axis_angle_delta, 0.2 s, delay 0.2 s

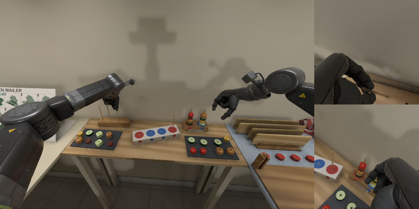R 539 -181 243, -11 33 -94, 94 34 1, 31, tips 15 15 124, 15 78 125, 6 43 75, -10 40 67, -21 39 59. L 648 364 137, 0 0 -100, -62 -78 0, 3, tips 14 -33 125, 21 -52 124, 6 -50 124, -10 -40 61, -21 -40 55. Base. Camera 90 14 545, 83 14 -54, 16 -99 0

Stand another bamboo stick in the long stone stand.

right position: 0.0 0.0 0.0; rotation: 1.00 -0.07 0.00 0.1; gripper: 3.1; thumb: 0.0 -0.1 0.0; index: 0.0 0.0 0.0; middle: 0.0 0.0 0.0; ring: 0.0 0.0 0.0; little: 0.0 0.0 0.1
left position: 0.0 0.0 0.4; gripper: 0.0; thumb: 0.1 -0.6 -0.1; index: 0.1 0.1 0.0; middle: 0.0 0.0 0.0; ring: 0.0 0.0 0.1; little: 0.0 0.0 0.1
base: 0.0 0.0 0.0
